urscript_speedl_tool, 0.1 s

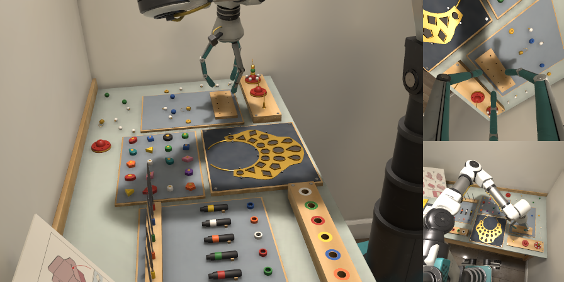R 19 566 1227, -5 99 13, -51 -13 85, 63, tips 0 -37 200, 33 19 200, -33 19 200. Base. Camera 658, -2 53 85, 100 4 0

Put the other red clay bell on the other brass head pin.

speedl(in_tool([0.248, 0.056, -0.005, 0.08, 0.06, -0.87]), a=5)
rq_move(164)
set_thumb([0.000, 0.000, 0.000])
set_index([0.000, 0.000, 0.000])
set_middle([0.000, 0.000, 0.000])
set_base([0.000, 0.000, 0.00])
